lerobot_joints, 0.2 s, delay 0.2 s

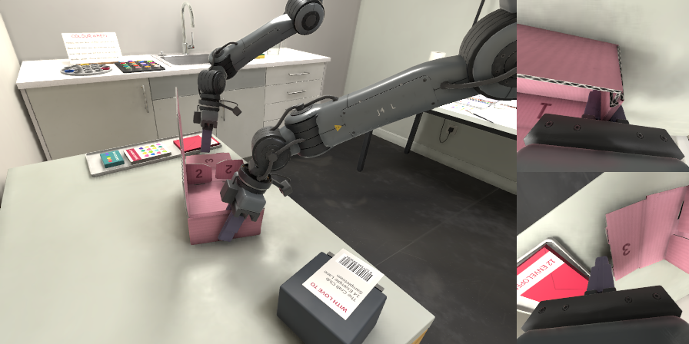R joints -7 23 -3 71 -47 -38 46, 351 -305 29, 17 26 -95, -3 97 26, 0. L joints -13 2 -34 75 26 -38 14, 334 86 21, 43 2 -90, -3 100 0, 12. Torso joints 733. Base. Camera 379 541 441, -21 -83 -51, -98 22 4
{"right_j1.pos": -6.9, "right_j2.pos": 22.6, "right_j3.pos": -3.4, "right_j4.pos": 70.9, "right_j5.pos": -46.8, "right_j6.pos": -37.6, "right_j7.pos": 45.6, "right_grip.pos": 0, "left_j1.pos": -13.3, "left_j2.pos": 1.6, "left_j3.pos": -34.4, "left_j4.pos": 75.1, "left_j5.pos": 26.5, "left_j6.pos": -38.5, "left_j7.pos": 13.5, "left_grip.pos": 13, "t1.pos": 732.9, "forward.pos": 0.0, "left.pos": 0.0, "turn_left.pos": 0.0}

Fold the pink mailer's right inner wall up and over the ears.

{"right_j1.pos": -7.3, "right_j2.pos": 21.5, "right_j3.pos": -4.5, "right_j4.pos": 71.3, "right_j5.pos": -44.8, "right_j6.pos": -38.1, "right_j7.pos": 45.2, "right_grip.pos": 0, "left_j1.pos": -13.2, "left_j2.pos": 1.5, "left_j3.pos": -34.2, "left_j4.pos": 74.7, "left_j5.pos": 26.1, "left_j6.pos": -38.4, "left_j7.pos": 13.7, "left_grip.pos": 0, "t1.pos": 732.8, "forward.pos": -0.1, "left.pos": 0.2, "turn_left.pos": 0.0}
